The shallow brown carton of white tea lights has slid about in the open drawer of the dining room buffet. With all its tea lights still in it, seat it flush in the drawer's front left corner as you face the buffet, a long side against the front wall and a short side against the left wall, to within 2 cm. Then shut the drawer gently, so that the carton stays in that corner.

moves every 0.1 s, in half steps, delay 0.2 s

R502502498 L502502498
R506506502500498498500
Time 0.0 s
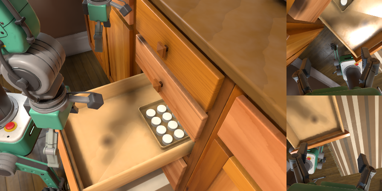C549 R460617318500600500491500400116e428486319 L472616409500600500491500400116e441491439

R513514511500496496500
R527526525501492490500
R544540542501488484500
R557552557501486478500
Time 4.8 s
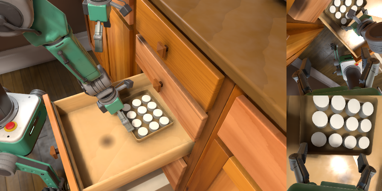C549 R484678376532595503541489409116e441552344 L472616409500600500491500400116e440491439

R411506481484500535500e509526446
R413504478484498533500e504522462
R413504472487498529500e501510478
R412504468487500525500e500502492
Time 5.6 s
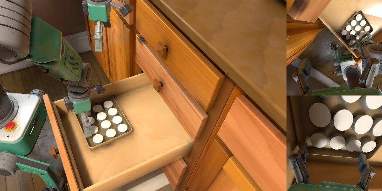C549 R448679367493599484546489412116e444554330 L472616409500600500491500400116e440491439

R479502489
R482502491
R488502493
R494502496
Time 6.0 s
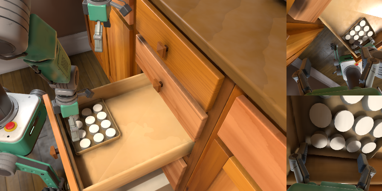C549 R441679364493598484546489412116e444552330 L472616409500600500491500400116e440491439

hold
hold
R504500496
R508496494
R508482494
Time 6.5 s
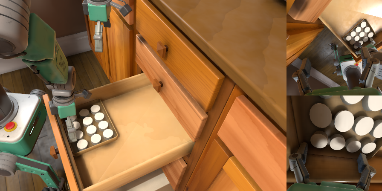C549 R440679364493598484546489412116e444552330 L472616409500600500491500400116e440491439

R506466498500500498493
R506436500506500490500
R506412502513500483484
R506400494517498475500
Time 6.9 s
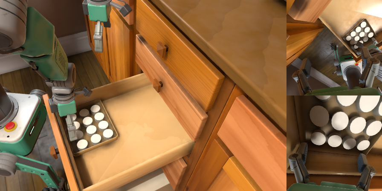C549 R441671364495599485546489412116e445545329 L472616409500600500491500400116e440491439

R501406486519498471483e495400472
R490434459521498471500e500444424
R481462437521500473491e502492380
R472486412521500473500e493534353
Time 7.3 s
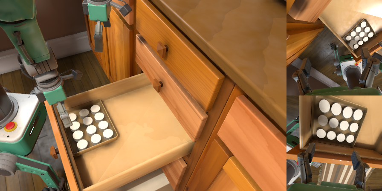C549 R441652360515599498545491411091e444525320 L472616409500600500491500400116e441490439

R469498402522500469491e482552339
R469516406522498469500e468576348
R476532423522498467491
R490566451522498467500
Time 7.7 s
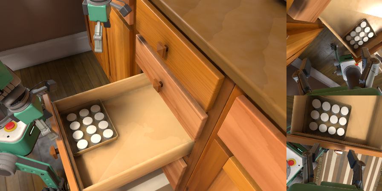C549 R435651343535593513544496410074e440535288 L472616409500600500491500400116e440490439

R503590480522498469495
R508596498519498473500
R510584503515498479500e469602488
R510564504509500486500e478574501
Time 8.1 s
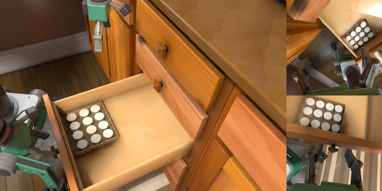C549 R434666337553581526544499410060e431559273 L472616409500600500491500400116e441491439

R510546504
R506526502
R504512500
hold
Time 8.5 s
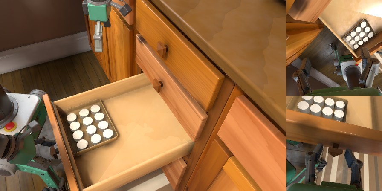C549 R435676337558577528544500410060e428570273 L472616409500600500491500400116e441491439

hold
R510502503500498500460
R518502507500500500460
R525500513500500500460
R535500518
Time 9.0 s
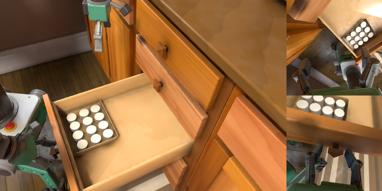C549 R436676338558577529545500411060e429569274 L472616409500600500491500400116e441491439

R553500525502500500460
R567502531502500500460
R584502542502500500490
R596502547500500500490e527486553
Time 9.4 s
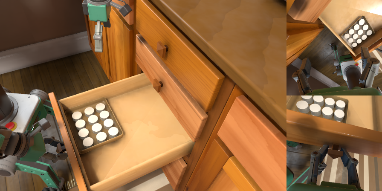C549 R444676341557577529545500411033e432567279 L472616409500600500491500400116e441491439

R604502551500500500490 L502502498
R602502551
R602502551
R602502551
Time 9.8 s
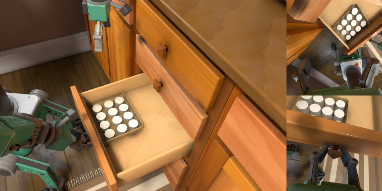C549 R463676351557577528545500411033e438564290 L472616409500600500491500400116e441491439

R604502551
R604502551
R602504549e508508577
R598504547
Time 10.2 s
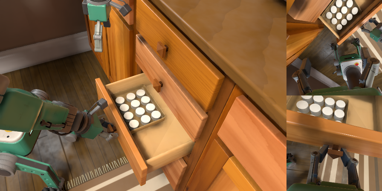C549 R485676362557577528545500411033e441563305 L472616409500600500491500400116e441491439

R588504542
R576504538
R557504527
R541504520
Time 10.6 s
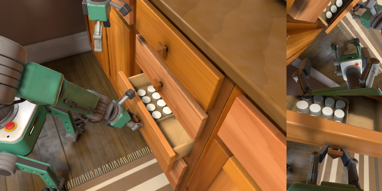C549 R504676372557577529545500411033e441566320 L472616409500600500491500400116e440491439

R527504511
R524504509
R520504507
R518504507
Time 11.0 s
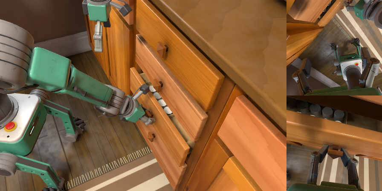C549 R513676376557577529545500411033e440569328 L472616409500600500491500400116e440491439

R506504502
R504504502
R504504500
R504504500
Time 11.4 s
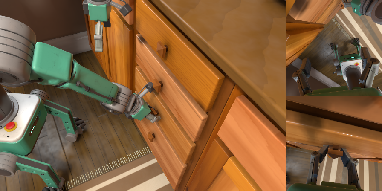C549 R517676378558577528544500410033e439571332 L472616409500600500491500400116e440490438

hold
hold
R502504498502500500540
R500504498502500500540
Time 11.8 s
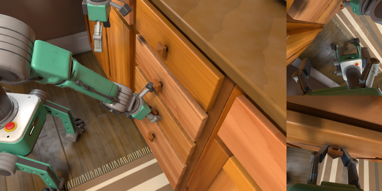C549 R517676378557577528545500410033e439571333 L472616409500600500491500400116e440490439

R496502496500500500540
R490500494500500500540
R489498489500500500532
R487496489
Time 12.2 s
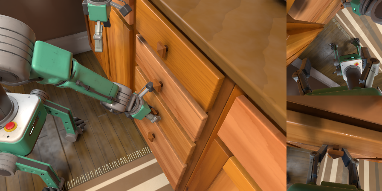C549 R516676378557577528545500411061e439570332 L472616409500600500491500400116e440490439

R485492489
R481492487
R469484480
R455474474
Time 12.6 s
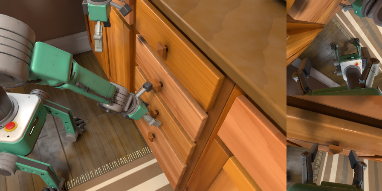C549 R513674376557577528545500411080e441566326 L472616409500600500491500400116e440490439

R440460467e515440433
R428452462e513436433
R428452460
R436458467
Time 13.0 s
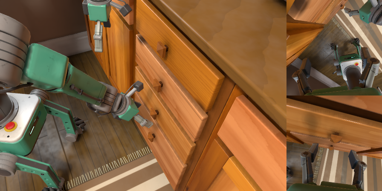C549 R503667371558577528544500410080e444556312 L472616409500600500491500400116e440490439

R453470474
R471484483
R486496491
R496500496
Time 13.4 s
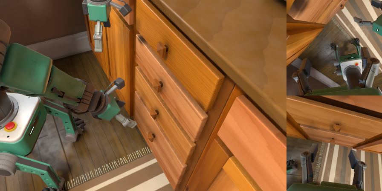C549 R491659365558577529545500411080e444547304 L472616409500600500491500400116e440491439

hold
hold
hold
hold
